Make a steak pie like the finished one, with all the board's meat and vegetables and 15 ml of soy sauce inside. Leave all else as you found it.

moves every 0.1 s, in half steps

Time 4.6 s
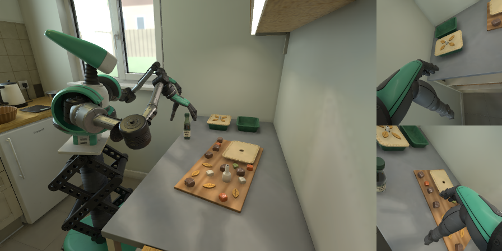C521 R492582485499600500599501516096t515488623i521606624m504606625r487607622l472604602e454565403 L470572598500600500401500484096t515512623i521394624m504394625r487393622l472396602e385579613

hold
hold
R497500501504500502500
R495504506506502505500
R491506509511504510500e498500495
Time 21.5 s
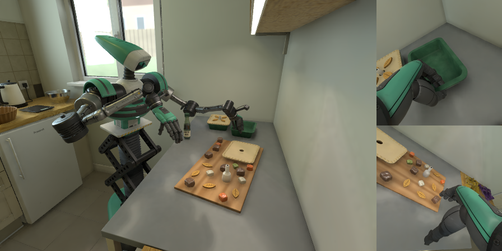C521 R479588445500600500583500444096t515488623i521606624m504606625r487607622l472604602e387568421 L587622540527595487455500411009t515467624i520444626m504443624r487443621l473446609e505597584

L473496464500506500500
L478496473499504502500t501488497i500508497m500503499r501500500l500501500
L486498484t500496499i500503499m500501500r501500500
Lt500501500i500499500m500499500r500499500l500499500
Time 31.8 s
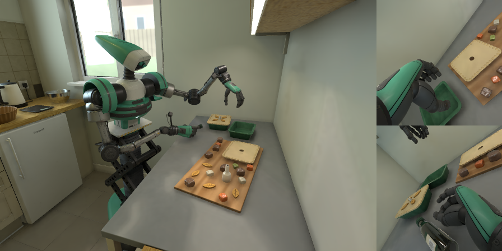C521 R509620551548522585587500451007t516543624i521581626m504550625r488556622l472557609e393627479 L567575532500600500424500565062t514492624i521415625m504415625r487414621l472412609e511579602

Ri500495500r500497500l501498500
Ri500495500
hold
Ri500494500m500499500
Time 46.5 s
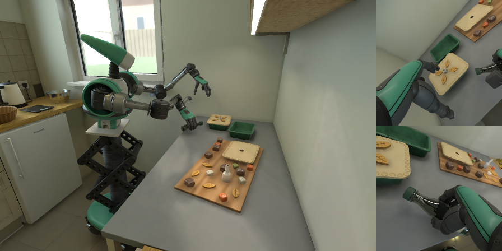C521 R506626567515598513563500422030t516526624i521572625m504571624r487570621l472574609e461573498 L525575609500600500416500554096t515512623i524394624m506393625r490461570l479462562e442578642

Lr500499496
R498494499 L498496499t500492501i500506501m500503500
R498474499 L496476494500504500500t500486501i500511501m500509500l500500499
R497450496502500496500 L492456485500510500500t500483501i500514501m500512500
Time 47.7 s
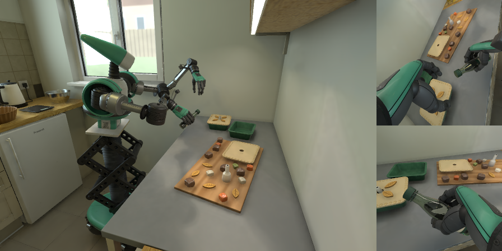C521 R502609557547578542567499426030t515526624i521572625m504571624r487570621l472574609e461571473 L516567586501600500456500590062t515491624i524415625m506414625r490460566l479461560e449574633

R486492470523494473500 L474498444499536502500e510486489
R485492472523494472500e477524444 L475498447499536502500e510486485
R487494473523496472500e466544447 L475500447500538500500e512486486
R487494473523496473500e459556448 L476500445498538499500e512484481
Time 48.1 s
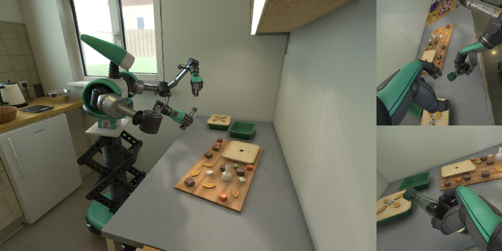C521 R500607552560558556569498428030t515526624i521572625m504571624r487570621l472574609e456577461 L510567574501600501483499599062t515491624i524415625m506414625r490460566l479461560e452570630

R487494473524496474500e452558449 L476500445497538501500e514486478
R487494473525496472500e447556451 L476498445499538502500e514480478
R489494474525496472500e443552453 L474498444500536500500e514482471
R489494474525496472500e439548458 L475500447500536500500e514482471
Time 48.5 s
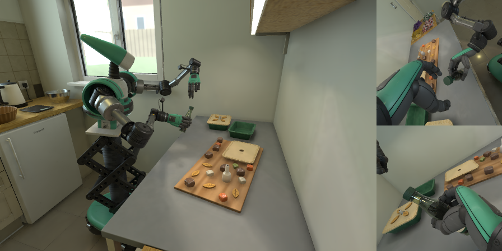C521 R498605546567533566571497429030t515526624i520572625m504571624r487570621l472574609e444589450 L505567562500600500512500599062t515491624i524415625m506414625r490460566l479461560e455567624

R489494474525496472500e437542461 L473500446500538500500e514478471
R489494474525496472500e438538467 L475498447500538500500e513474471
R490492479523496476500e428552479 L479498453500532500500e512476472
R492492485520496479500e405574492 L482500460500528500500e510484471
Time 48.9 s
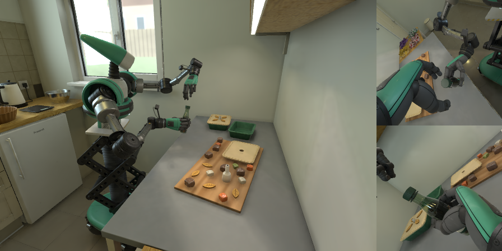C521 R496603541569508572572496431030t515526624i520572625m504571624r487570621l472574609e430599443 L500567551500600501537499593062t515491624i524415625m506414625r490460566l479461560e458561618

R493492487519496480500l499499500e383586510 L483500462499526502500e509488469
R490492488519496480500e367588531 L482498464499524502500e508484471
R491488491519496480500e348590566 L481498463500526500500e506478474
R493492487515498483500l500498500e333582604 L481498461498526499500e505474473
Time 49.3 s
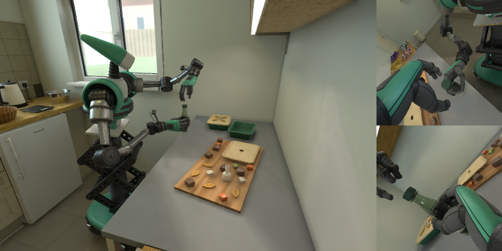C521 R495600539566489574574495433030t514526624i520572625m504571624r487570621l471574609e402618451 L497567543500600500555500583062t515491624i524415625m506414625r490460566l479461560e459558611

R496498487511500488500e349558621 L481498459498528499500e506472467
R496498489506502492500e375534632 L479500458500530500500e504472462
R498492495505500494500e394514652 L484500465500524500500e504478466
R501500494504500497500e413496649 L489500477500516500500e500486478
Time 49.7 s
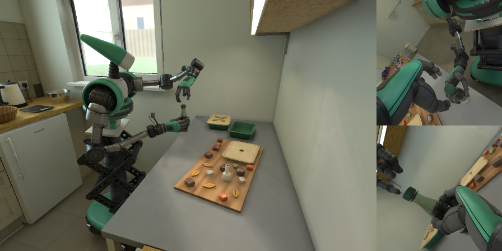C521 R494600536566482573573493432030t514526624i520572625m504571624r487570621l471574610e373627479 L493567535500600500570500571062t515491624i524415625m506414625r490460566l479461560e460552604

R499504497e454490591 L496500491
Rt502527491m500496499l501497499
hold
hold
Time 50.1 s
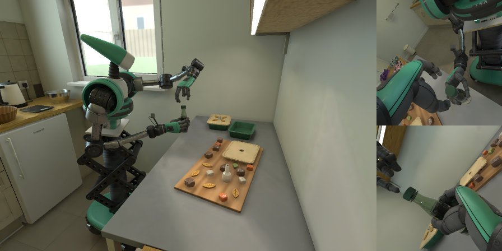C521 R494601536566482573573494432030t515526624i520572625m504571624r487570621l472573609e367625491 L493567534500600500571500570062t515491624i524415625m506414625r490460566l479461560e460551603

R500498500 L498498499
hold
B503499501
B510497503
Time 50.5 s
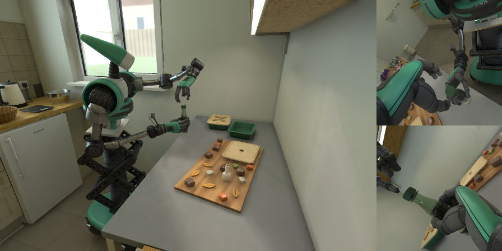C521 R494601536566482573573494432030t515526624i520572625m504571624r487570621l472573609e368625490 L493567534500600500571500570062t515491624i524415625m506414625r490460566l479461560e461551602

B518495506
B526493508
B532491509
B536490510
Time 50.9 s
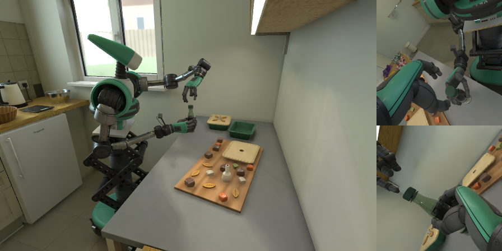C521 R507601536564482575575494434030t515526624i520572625m504571624r487570621l472573609e379625487 L506567534500600500569500572062t515491624i524415625m506414625r490460566l479461560e470551602

B536490511
B534490511
B530492509
B524493507
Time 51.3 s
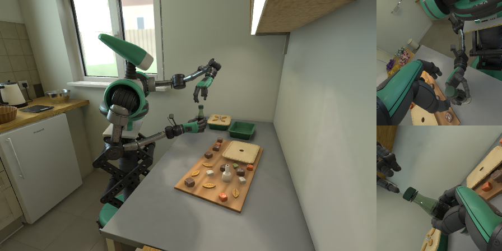C521 R522601536562482577577494436030t515526624i520572625m504571624r487570621l472573609e396625484 L521567534500600500567500574062t515491624i524415625m506414625r490460566l479461560e483551601

B517495505
B508498503
hold
hold
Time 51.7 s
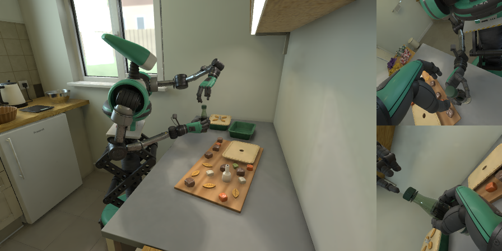C521 R525601537561482577578494437030t515526624i520572625m504571624r487570621l472573609e402625483 L524567535500600500567500575062t515491624i524415625m506414625r490460566l479461560e487551601

hold
hold
hold
hold
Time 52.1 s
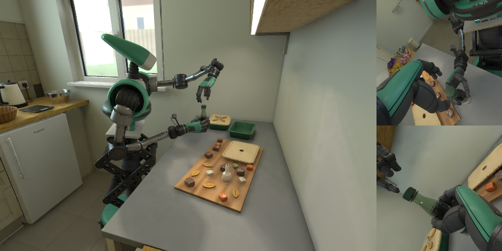C521 R525601537561482577577494437030t515526624i520572625m504571624r487570621l472573609e401625483 L524567535500600500567500575062t515491624i524415625m506414625r490460566l479461560e487551601

hold
hold
hold
R499498502501500503500e498500499 L501516503t500498500i500501500m500501500e499502511
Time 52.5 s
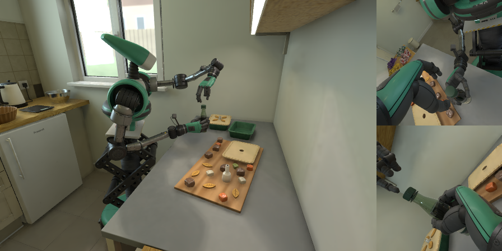C521 R525601537561482577577494437030t515526624i520572625m504571624r487570621l472573609e401625483 L524567535500600500567500574062t515491624i524415625m506414625r490460566l479461560e487551601

R496498503503500504500e498500499 L501534507t500494500i500505500m500505500e498504521
Re498500499 L500540509e496504525
L500540509t500493500i500507500m500507500e495504522
L500536504i500505500e496508516
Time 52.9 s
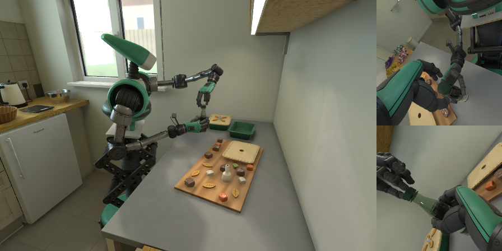C521 R524601537561482577578496437030t515526624i520572625m504571624r487570621l472573609e401625483 L524576537500600500567500575049t515485624i524421625m506421625r490460566l479461560e486552606

L499530502t500496500i500505500m500505500e500510509
L498516499t500497500i500505500m500505500
L500504500t500497500i500505500m500505500
Lt500497500i500505500m500505500
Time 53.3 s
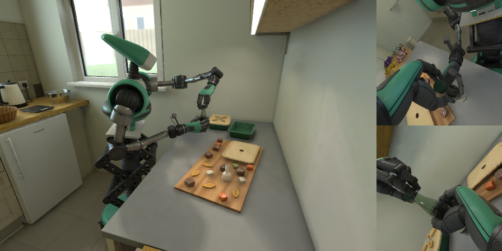C521 R525601537561482577578496437030t515526624i520572625m504571624r487570621l472573609e401625483 L524579536500600500567500574039t515481624i524427625m506427625r490460566l479461560e486553607

Lt500496500i500505500m500505500
L498498499500502500500i500505500m500505500
Lt500496500i500505500m500505500
Lt500496500i500505500m500505500
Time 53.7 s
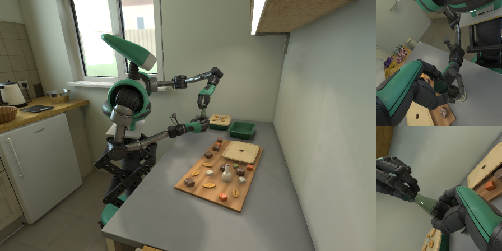C521 R525601537561482577578496437030t515526624i520572625m504571624r487570621l472573609e401625483 L524579536500600500567500574029t515477624i524433626m506433625r490460566l479461560e486553607

Li500505500m500505500
Lt500496500i500506500m500505500
Lt500499500i500501500m500501500
R500500500t502520494i500486497r500497499 Lt501487497i499506498m500505498r500500498l500500499
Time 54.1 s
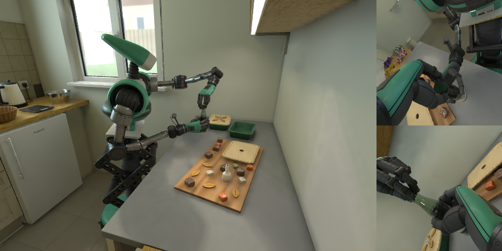C521 R525601537561482577578496437030t515526624i520572625m504571624r487570621l472573609e401625483 L524579536500600500567500574025t515476625i524436626m506436626r490460566l479461560e486553607

Rt501507499i500495500m500499500r500499500l500499500 Lt502475492i498511496m500510495r500500497l500500497
Rt500499500i500501500m500501500r500501500l500501500 Lt503468488i498516494m499515493l501500497
Ri500501500m500502500r500502500l500502500 Lr500500497
Rt500499500i500502500m500502500r500502500l500503500 Lt503469489i497517494m499516493r500500497l501499497
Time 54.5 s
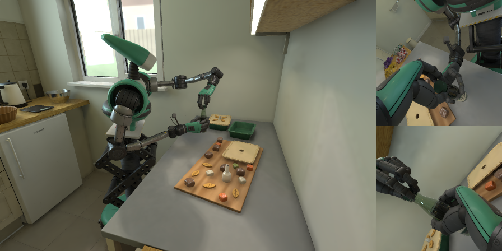C521 R525601537561482577578496437034t515524624i520574625m504572625r487571621l472575609e401626483 L524579536500600500567500574021t515473624i525437625m505436625r490460563l479461557e486553607

Rt500499500i500502500m500503500r500503500l500503500
Rt500493500i500506500m500506500r500506500l500506500 Lt503469488r500500497
Rt500489500i500509500m500508500r500509500l500508500 Lr500500497l500500498
Ri500506500
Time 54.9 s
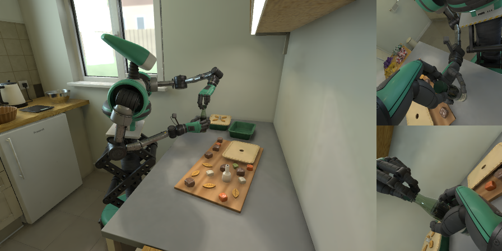C521 R525601537561482577578496437049t515516624i520581626m504579625r487579621l472582609e401626483 L524579536500600500567500574021t515473624i523436625m505437625r491460559l479460553e486553607

Ri501502500m500503501l501503500
Rr501502501 Lr499499498l500499498
hold
hold
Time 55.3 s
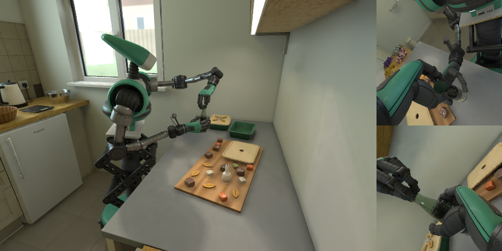C521 R525601537561482577578496437053t515513624i521581625m504581626r488582622l473584609e401625483 L524579536500600500567500574021t515473624i523436625m505437625r490459557l479459552e486553607

Lm501515493r500499499l500499499
hold
hold
Lr500498499
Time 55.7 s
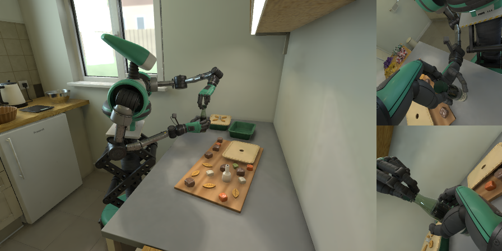C521 R525601537561482577578496437053t515513624i521581625m504581626r488582622l473584609e401625483 L524579536500600500567500574022t515473624i524436625m507437625r490459556l478458551e486553607

R503502504495502506500
R506506510489502512500
R512512517482500518500
R515518519478500522500 L500498500
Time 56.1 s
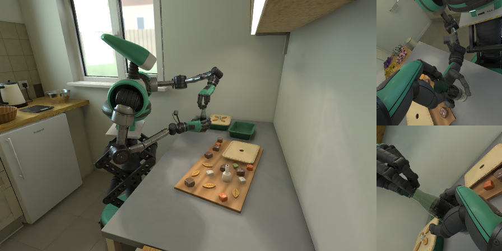C521 R527603540563496577577497437053t515513624i521581625m504581626r488582622l473584609e408627475 L524579536500600500567500574022t515473624i524436625m507437625r490457556l478458551e486553607

R515520519477500524500
R512516520478498522500t500503501i500497500m500497500r500497500l500496500
R510510516483498516500t500506501i500495500m500495500r500495500l500494500e549500482
R508506511488500510500t500505500i500495500m500494500l500494500e533500492
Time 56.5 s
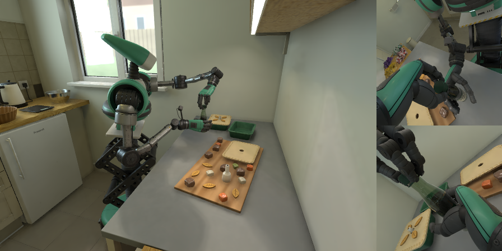C521 R529607543562515577578500437046t515516625i521578626m504577626r488579622l473579609e421628468 L524579537500600500567500574022t515473624i524436625m507437625r490457556l478458551e486553607

R504504504493500505500t500505500i500495500m500494500r500495500l500494500
Rt500504500i500495500m500494500r500495500l500494500
Rt500504500i500495500m500494500r500494500l500494500
Rt500504500i500495500m500494500r500494500l500495500
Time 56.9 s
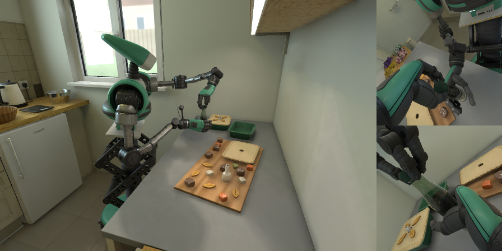C521 R530608544562518577578500437035t515521625i521572626m504570626r488572622l473572609e423628468 L524580536500600500567500574022t515473624i524436625m507437625r490457556l478458551e486553607

Rt500505500i500494500m500494500r500494500l500495500
Rt500505500i500494500m500494500r500494500l500495500
Rt500505500i500494500m500494500r500494500l500496500
Rt500505500i500494500m500494500r500494500l500496500
